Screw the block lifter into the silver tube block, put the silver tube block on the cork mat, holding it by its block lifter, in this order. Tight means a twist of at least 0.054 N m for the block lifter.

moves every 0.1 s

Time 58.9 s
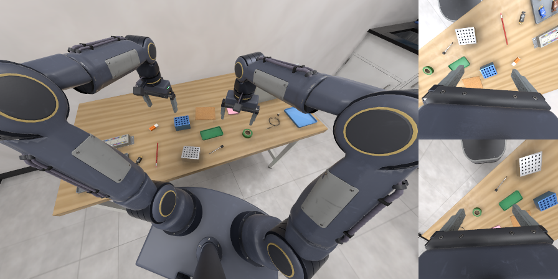C558 R525617345500600500404500527110e557539276 L446612357500600500404500527110e429536282

R501499499500500500460 L501499499500500500490
R500503499499501501460 L501503498502502500500
R500510500496503501460 L501510496504506499500
R500519501493507502460 L501519493507512497500
R500527503490510504460 L501528491510518495500
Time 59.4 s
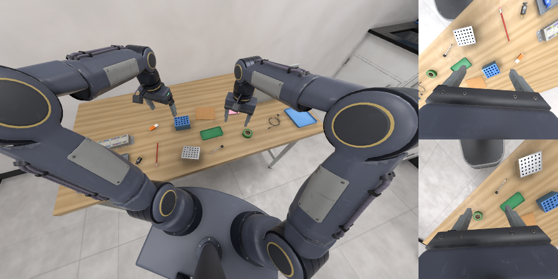C558 R525623345498600493406500533069e556541279 L446618355503600507408500538100e428535279

R499533504488511505460 L501535489512522493500
R499536505487512506472 L501539487513524492500
R499536506488513507500 L502539486512524491500
R499535506488513507500 L503538485511524490500
R499534506489512507500 L503537485511524489500
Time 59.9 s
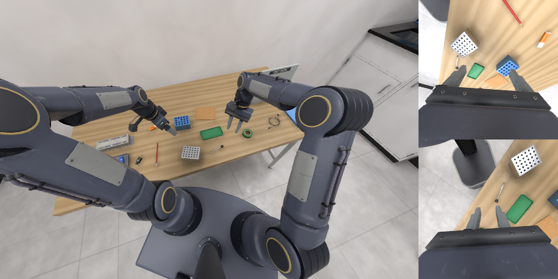C558 R524642349483594472416500554033e556553295 L447638349526594522433502574100e427535274

R498532506490511508500 L502534486509522489500
R498531506490511508500 L502533486508522490500
R497533505490512509500 L504534486508523488500e486513535
R496535505489513510500 L506536486507525486500e477521542
R494535504490513511500 L507534486506525485500
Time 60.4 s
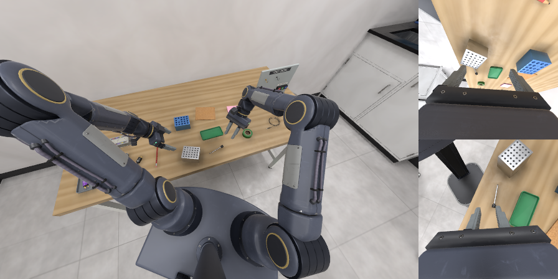C558 R522660352461583461429500570033e560569308 L449657342554582517468502595100e422540289

R493535502490514512500 L509533486505525485500
R492531500491514512500 L509530488504524485500
R492527499492512511500 L509526490502522487500
R493520498494509509500 L508520492501517490500
R495513498496506506500 L506513494500511493500
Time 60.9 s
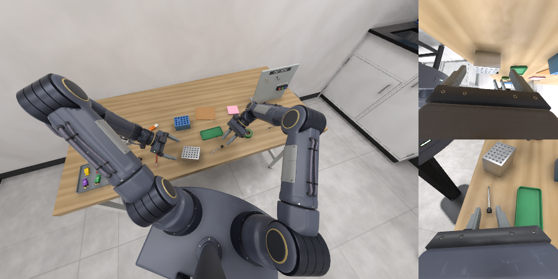C557 R521671357438568460446500584033e570583319 L456668342574567495506500600100e411556314

R497505498498503503500 L503505496500505497500
L501501498
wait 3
L501499499
R501499498
R502499498 L501498498
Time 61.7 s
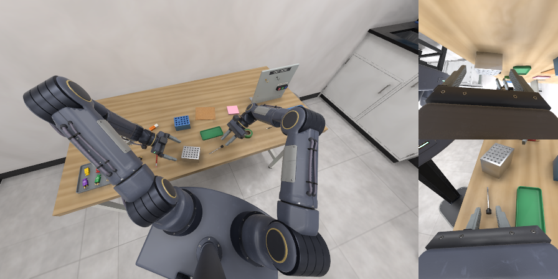C557 R520672357437566460447500585033e570585320 L456669342575566493509500600100e410558316

hold
hold
hold
R499502498 L503502499
R498505497 L506504499500501500500
R496509497500501500500 L510507499
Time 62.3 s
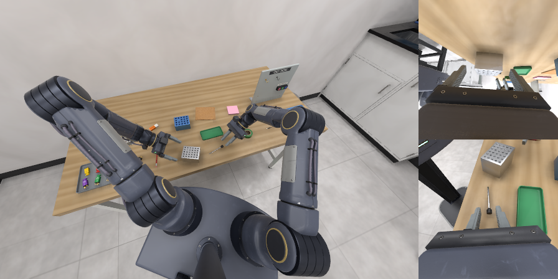C558 R517676352437566460446500584033e568588316 L455673336575566493508500600100e408561311

R496512497 L513509499
R495514496 L514511498
R495513496 L514511498
R496510496 L513511498
R497508497 L512509498
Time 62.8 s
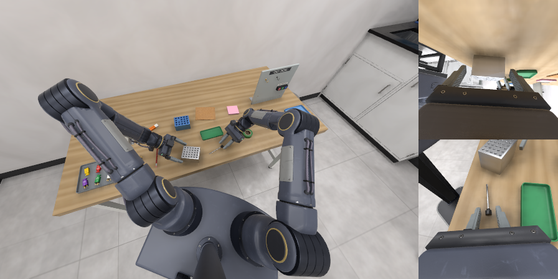C557 R517680355436566461448500585033e569589321 L464676341575566492510500600100e410564321

R498506497 L509506498
R499504498 L506504499
L504502499
hold
hold
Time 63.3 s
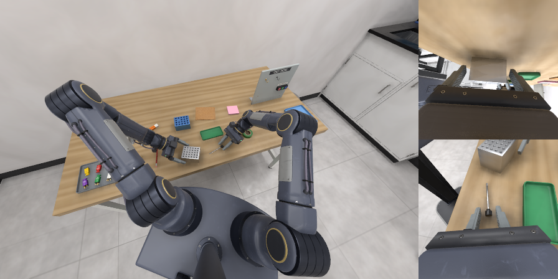C557 R516682355436566461448500585033e569590322 L467678341575566493510500600100e410566323

hold
R501500499501500500467 L500499499501500500468
hold
R501500499500500500500 L500499499500500500500
hold
hold
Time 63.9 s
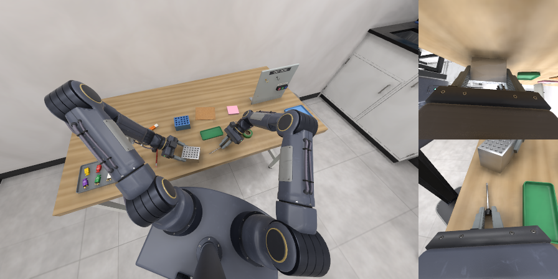C558 R514685350436566461447500585015e567593317 L464681336575566493509500600075e408568317

hold
hold
hold
L501500499500500500490
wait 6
R497493501501496498500
R494486503503492497500
R489478506505486495500
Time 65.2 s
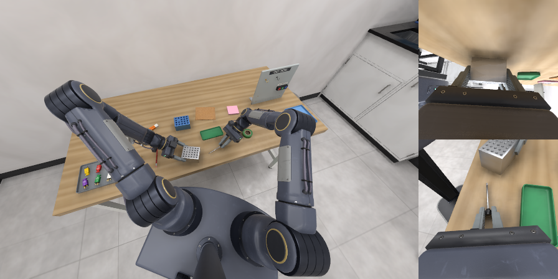C558 R513682351440568458443500582014e564591318 L464681336575566493509500600075e407568317

R485474508506481494500
R481474509508477492500
R479476509509474492500
R478479507510473493500
R477480506511473494500
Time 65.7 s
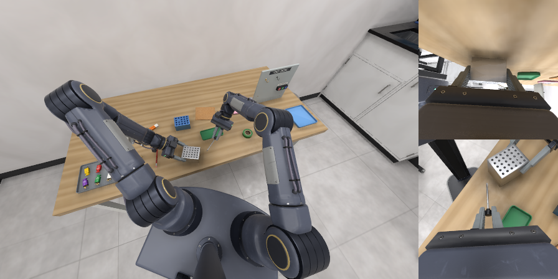C557 R506667360469581451415499552014e547587322 L467678341575566493510500600075e410566323

R475481503512473495500
R474481502512473496500
R474483499512474497500
R474483497513474498500
R474484495513473500500
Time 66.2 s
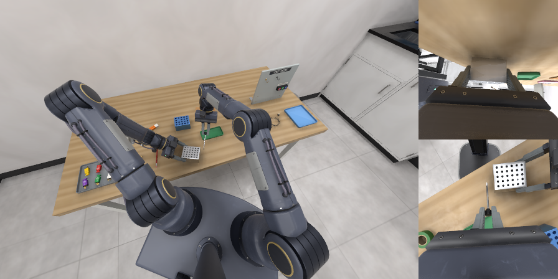C557 R492658362497592462400499506014e529582317 L467678341575566493510500600075e410566323

R475485494513473501500
R476486492512474502500
R476486490512473503500
R477487488512473505500
R479488487512473506500
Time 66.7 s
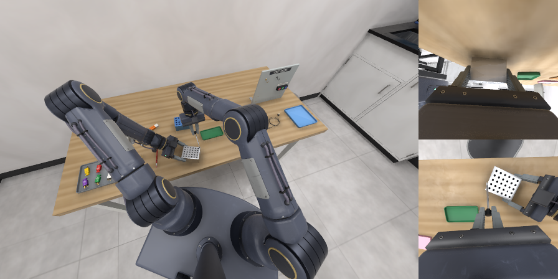C557 R479651358506599485409499458014e522570308 L467678341575565493510500600075e410566323

R482489487511473507500
R483490487510473508500
R485491486509474509500
R487492486508474509500
R490493486507473510500
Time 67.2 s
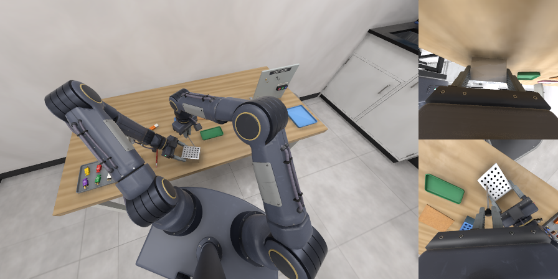C558 R468649346494600503440499420014e525560296 L465681336575565493509500600075e408568318

R492494487507473511500
R494495488505474512500
R496495489504473512500
R498497490502473513500
R499498492501473513500
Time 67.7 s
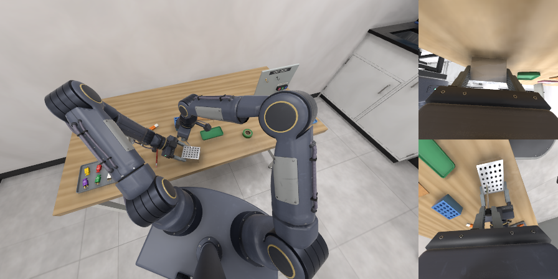C558 R465647341471596503486499401014e540557298 L465681336575565493509500600075e408568318

R500499493500473513500
R501500494499473513500
R503501496498473513500
R504502498497473512500
R504504500496475511500
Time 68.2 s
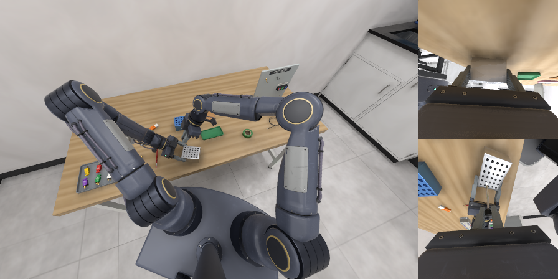C558 R465648339454587482534499406014e554570309 L464681336575565493509500600075e408568317

R503506500496477510500
R502506500497482508500
R502505500497487506500
R501503500498493503500
hold
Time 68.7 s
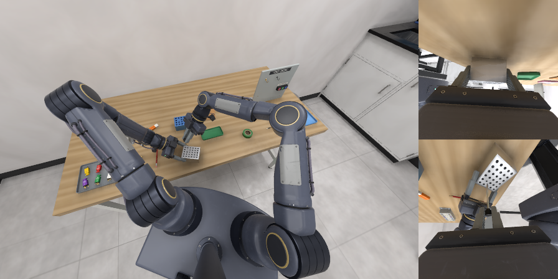C557 R468648345451579463559500419014e558581320 L467678341575565493510500600075e410566323

hold
hold
R501501498
R501502498
R501503499501500501500
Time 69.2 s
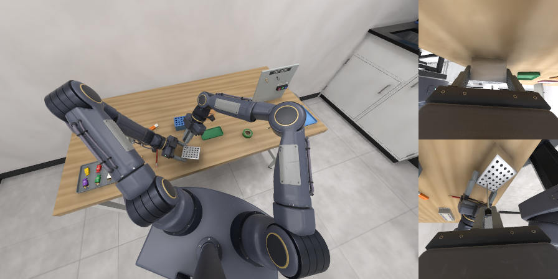C557 R468649344451579463559500420014e557581320 L467678341575565493510500600075e410566323

R501503499
R501503499
R501503499
R501503499500501500500
R501502499500504500500
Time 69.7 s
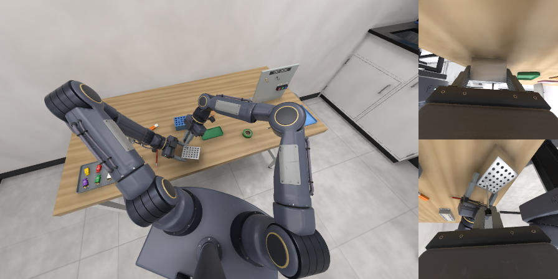C557 R468650344450579464559501419014e558582320 L467678341575565493510500600075e410566323

R501501499500509500500
R501501499500514500500
R501501499500517500500
R501501499500518500500
R501501499500519499500
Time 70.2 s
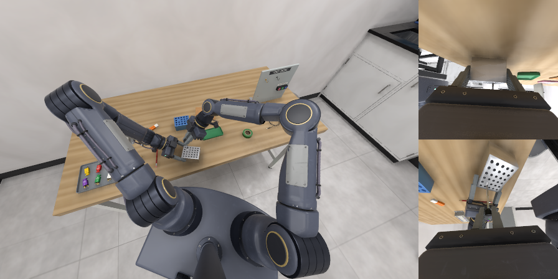C558 R466653340441578478536501407014e561579314 L464681336575565493509500600075e408568317

R501501499500519499500
R501501499500516499500
R501501499500513500500
hold
R501501499500503499500
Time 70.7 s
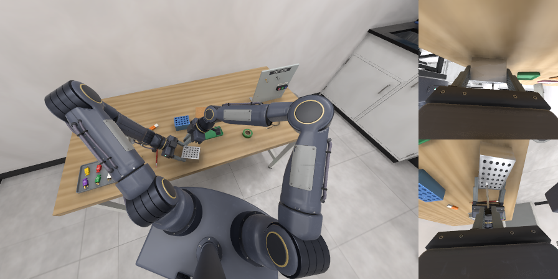C558 R466653340438578492515501401014e563572310 L464681336575565493509500600075e408568318

hold
hold
R501499499500500500500
hold
hold
hold
R501499499500500500520
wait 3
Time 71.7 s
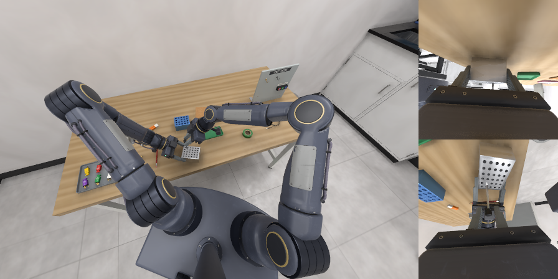C557 R468650344438578492514501401034e565569314 L467678341575565493510500600075e410566323

hold
R500500498501498497500
R501502498501496494500
R501502498502492489500
R501501499503489485500
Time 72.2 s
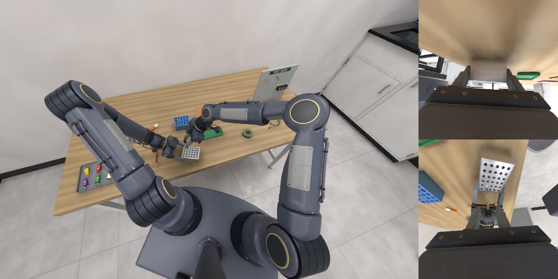C558 R466654339446584489521501402034e558570309 L464681336575565493509500600075e408568317

R500500498505487483500
R501500498506486481500
R501500499507485481500
R501500499508485481500
R501500499509485482500
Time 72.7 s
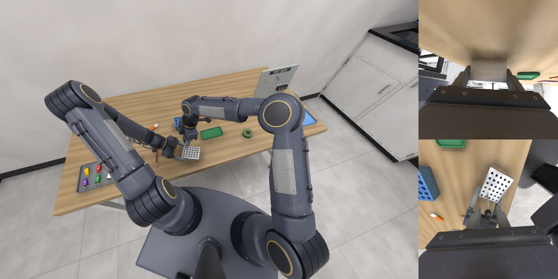C557 R468652344479597490544500410034e542564310 L467678341575565493510500600075e410566323

R501500499510487484500
R501499500508489488500
R501499499506492491500
hold
R500499499501499498500
